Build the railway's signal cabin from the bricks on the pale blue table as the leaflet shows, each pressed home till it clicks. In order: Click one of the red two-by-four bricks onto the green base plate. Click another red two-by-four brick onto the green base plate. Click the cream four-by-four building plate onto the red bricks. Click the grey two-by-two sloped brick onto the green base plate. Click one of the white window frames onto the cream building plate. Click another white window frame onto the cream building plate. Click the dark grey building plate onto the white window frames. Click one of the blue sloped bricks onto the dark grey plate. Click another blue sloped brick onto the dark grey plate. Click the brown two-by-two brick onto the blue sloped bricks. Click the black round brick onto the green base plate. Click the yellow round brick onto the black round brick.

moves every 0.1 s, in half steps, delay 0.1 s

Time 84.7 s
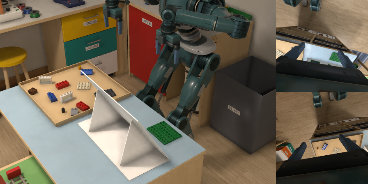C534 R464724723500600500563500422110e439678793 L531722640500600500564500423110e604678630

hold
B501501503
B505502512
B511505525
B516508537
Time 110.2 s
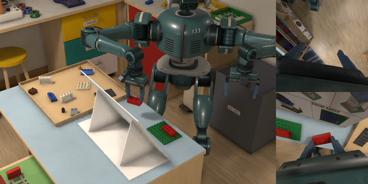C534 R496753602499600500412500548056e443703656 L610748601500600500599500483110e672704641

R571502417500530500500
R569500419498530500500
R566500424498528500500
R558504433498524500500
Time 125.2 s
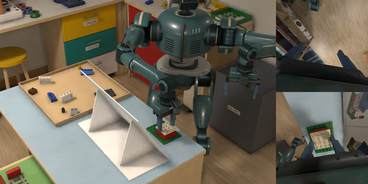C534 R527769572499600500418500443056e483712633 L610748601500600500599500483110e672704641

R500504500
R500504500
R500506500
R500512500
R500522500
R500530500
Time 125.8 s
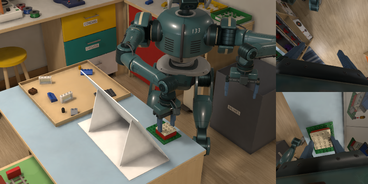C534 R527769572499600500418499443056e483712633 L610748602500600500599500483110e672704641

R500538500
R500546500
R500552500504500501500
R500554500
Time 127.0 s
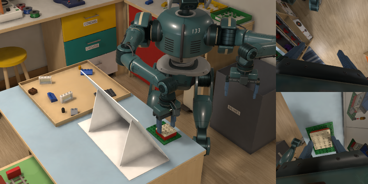C534 R527770571500600500418500443064e483712633 L610748602500600500599500483110e672704641

hold
hold
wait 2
R493480505
R483460515500502502500
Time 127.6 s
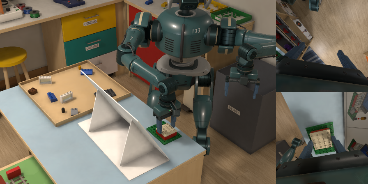C534 R526769572500600501418500443061e483712633 L610749601500600500599500483110e672704641

R463456538498506500500
R441470561500508500500
R428484573500508500500
R425494578500508500500
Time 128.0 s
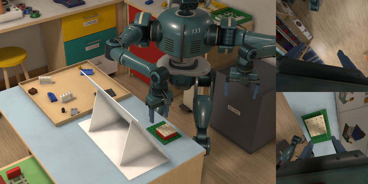C534 R515762583500600500415500447061e465707639 L610748601500600500599500483110e672704641

R425498578502508500500
R425500578502510500497
R425500578502510500500
R423500578502508500496
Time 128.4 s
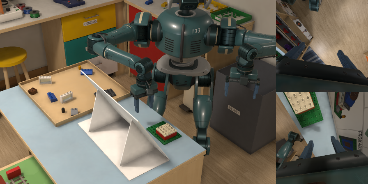C534 R499762600500600500412500453058e445707653 L610748601500600500599500483110e672704641

R423500578502508500500
R426500576500508500497
R424500576500508500500
R420500573502508500497e449502595
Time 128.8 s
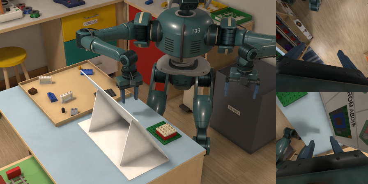C534 R485762615500600499409500458051e434709666 L610748601500600500599500483110e672704641

R419500571502508500500
R417500569502510500497
R412500564502510500500
R409500555502508500500
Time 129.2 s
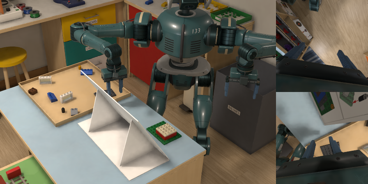C534 R465761632500600500406500465045e422711694 L610748602500600500599500483110e672704641

R405500546502508500500
R400498535500508500500
R398498517500508500500
R397500496502508500500
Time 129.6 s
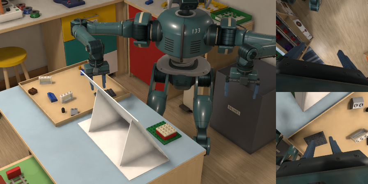C534 R444761639501600500404501470045e421714711 L610748602500600500599500483110e672704641

R399502472502508502500
R405500453500510502500
R420498435500510500500
R439498420500508500500e507484426
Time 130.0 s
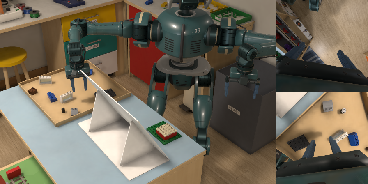C534 R423761630501600501403501477045e421714705 L610748602500600500599500483110e672704641

R475500412500508502500e511480415
R505498412
R521502427500506502500
R522506445
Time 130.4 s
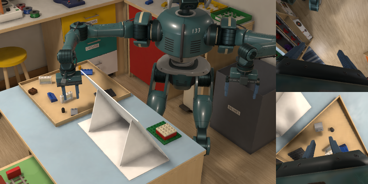C534 R421761613501600501402501482045e424711688 L610749601500600500599500483110e672704641

R513508470
R506506487
R503504494
R501504496
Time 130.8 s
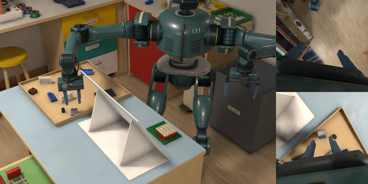C534 R423763609500600501402500483045e425711684 L610748602500600500599500483110e672704641

hold
R500500500500502500500
hold
hold
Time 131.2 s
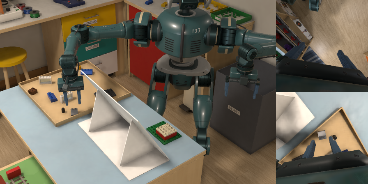C534 R423763609500600501401500484045e425711684 L610748602500600500599500483110e672704641

hold
R500520502
R500538502
R500546502500502500500
R500542500
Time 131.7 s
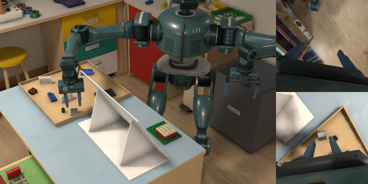C534 R423768609500600501401500484045e425713684 L610748602500600500599500483110e672704641

R500534500
R500522500
R500510500
hold
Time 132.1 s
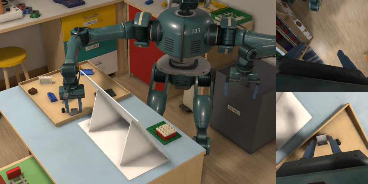C534 R423774609500600501401500484045e425715684 L610748602500600500599500483110e672704641

hold
R500500500500500500460
R500500500500500500460
R500500500500500500460
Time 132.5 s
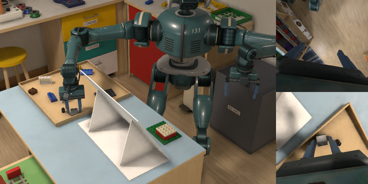C534 R423774609500600501401500484034e425715684 L610748602500600500599500483110e672704641

R500500500500500500466
hold
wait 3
R500476500
R500448502
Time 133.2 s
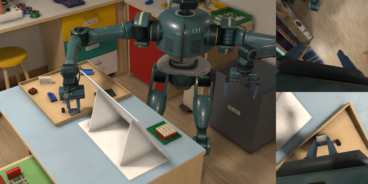C534 R423774609500600501401500484030e425714684 L610748602500600500599500483110e672704641

R492424511
R482416521500496500500
R466436541500480500500
R457468558500462500500
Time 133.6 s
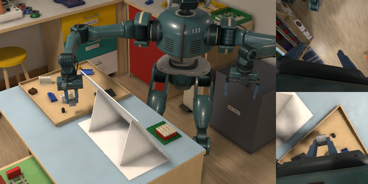C534 R420758612500600500402500481030e424711688 L610749601500600500599500483110e672704641

R466488569500450500500
R487496573500442500500
R526498561502440500500
R561498547502438500500
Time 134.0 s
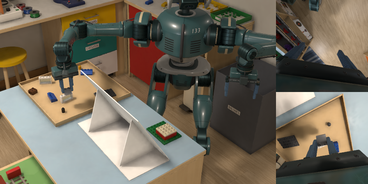C534 R415755627500600500416500445030e421712703 L610748602500600500599500483110e672704641

R580500532500438500500
R585502523500440500500
R587500513502440498500
R589500503502438498500
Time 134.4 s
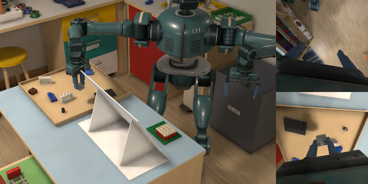C534 R432755634499600500450499414030e421713707 L610748602500600500599500483110e672704641

R589502493500438498500e503490474
R588502487500438500500e505482460
R585500480500440500500e507486448
R584500474500440500500e511490437
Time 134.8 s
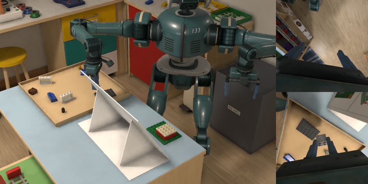C534 R449755633499600500489500401030e421711701 L610748602500600500599500483110e672704641

R581500465500438498500e514490431
R580500461500440498500e519486428
R578500459500440500500
R575500456500440500500
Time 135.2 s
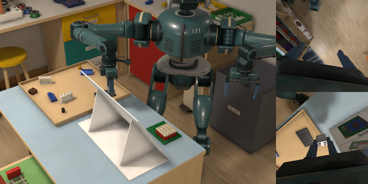C534 R469755625499600500539501408030e426708683 L610748602500600500599500483110e672704641

R573500452500440498500
R572500450500438498500
R570500449500438500500
R568500447498440500500
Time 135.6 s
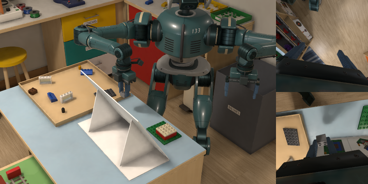C534 R485755614500600501577501436030e435707666 L610748601500600500599500483110e672704641

R569500445498440500500
R569500445500438500500e555492439
R569500445500438500500
R569500445498440500500
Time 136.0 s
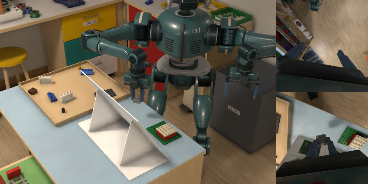C534 R498755604499600501596501471030e444706655 L610749602500600500599500483110e672704641

R568500447498440500500
R568500447498440500500
R564504450500442500500
R557510455500446500500
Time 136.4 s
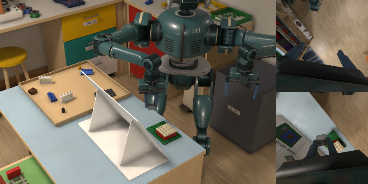C534 R513755592499600500599501517030e459706643 L610748602500600500599500483110e672704641

R543524465498454500500
R528534477498462500500
R515536486500472498500
R505532495500482500500
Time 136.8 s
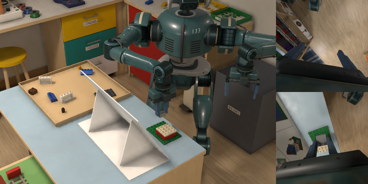C534 R523761584499600500585501552030e470710637 L610748602500600500599500483110e672704641

R500522498
R500512500
R500506500500500500500
R500504500
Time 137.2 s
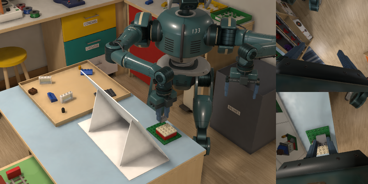C534 R524765583499600500582501557030e471711636 L610748602500600500599500483110e672704641

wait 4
R500500500
hold
hold
R502500502500500498500
R504502503
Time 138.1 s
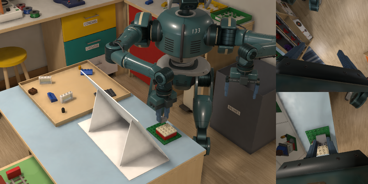C534 R524766583500600500582500557030e470712636 L610749602500600500599500483110e672704641

R502504500
R500508500
R500514500
R500520500
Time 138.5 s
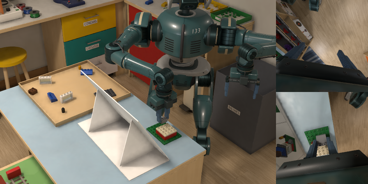C534 R524767584500600500582500557030e470713636 L610748602500600500599500483110e672704641

R500524500
R500524500
R500518500
R500512498
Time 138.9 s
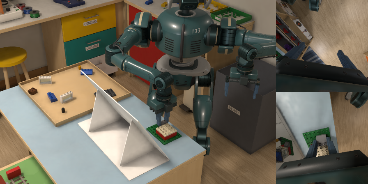C534 R524772584500600500582500557030e470715636 L610748601500600500599500483110e672704641

R500508498
hold
R500504500
R500506500
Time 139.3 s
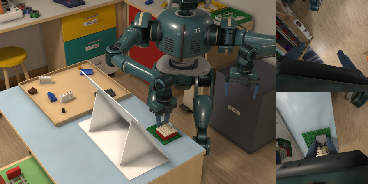C534 R524773583500600500582500557030e470716636 L610748602500600500599500483110e672704641

R500510500
R500514500
R500520500
R500524502
R500520502
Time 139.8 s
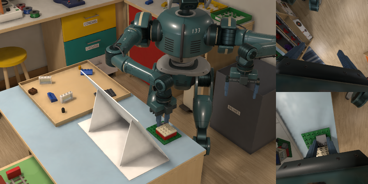C534 R524774583500600500582500557030e471716636 L610748602500600500599500483110e672704641

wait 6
R500510500
R500502502500500500510
R500500502500500498509
hold
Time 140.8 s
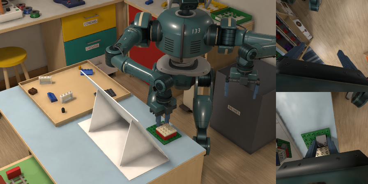C534 R524774583500600500582500557038e470716636 L610749601500600500599500483110e672704641

R500500500500500500500
hold
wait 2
R500472502
R495444507500502500500
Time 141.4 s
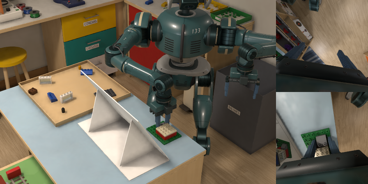C534 R524774583500600500582500557039e470716636 L610748602500600500599500483110e672704641

R477434528500514500500
R456442555500526500500
R441464573500532500500e419474547
R433484584502534500500
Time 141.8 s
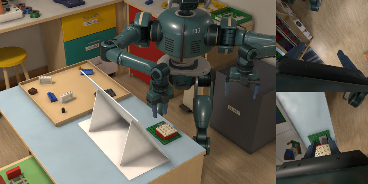C534 R518761592500600499589500546039e458709643 L610749602500600500599500483110e672704641

R430494589502534500500
R430494589502534500497
R428496587502534500497
R426496585502534500500
